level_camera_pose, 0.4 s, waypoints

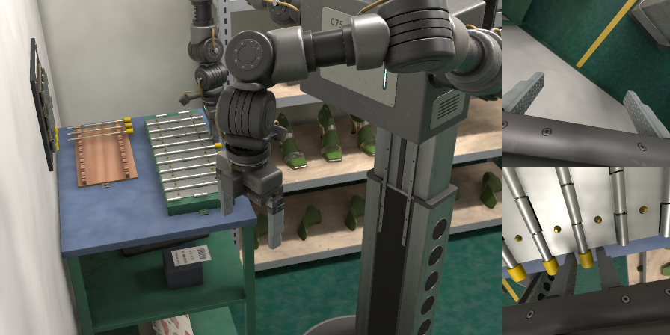R -135 1062 1838, 0 100 0, -26 0 97, 27. L -17 690 908, 0 100 0, 66 0 -75, 110. Base. Camera 1105, -1 54 84, 100 2 0
R466765710500600500474500597027 L496673477500600500566500425110 B500500500

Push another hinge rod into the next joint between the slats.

R467765710501600500474500597027
